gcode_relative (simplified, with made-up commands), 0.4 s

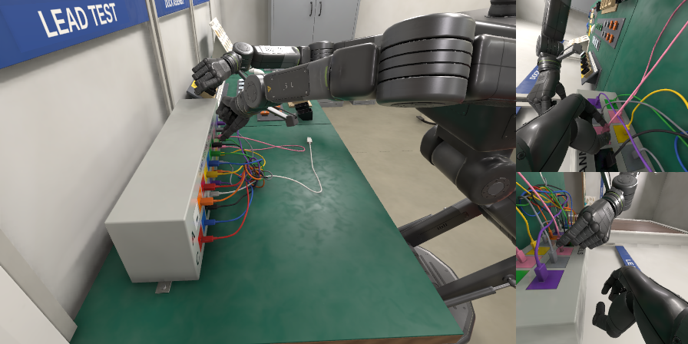R 731 -151 184, 83 31 -47, -13 92 38, 6, tips 17 32 106, 18 62 108, 6 43 74, -10 40 66, -21 39 59. L 644 -57 99, 60 -7 -79, 0 100 -9, 4, tips 14 -33 124, 16 -58 125, 7 -45 62, -10 -44 55, -22 -42 50. Base. Camera 572 622 431, -2 -83 -56, -100 4 -2

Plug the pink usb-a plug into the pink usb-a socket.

T1 G91 G1 X0.0 Y0.0 Z0.0 A0.0 B0.0 C0.0 S6.1
T2 G91 G1 X0.4 Y0.2 Z-0.2 A0.0 B0.0 C0.0 S0.0
T2 M100 (thumb) 1.6 -10.6 -5.9
T2 M100 (index) 2.8 11.1 -6.2
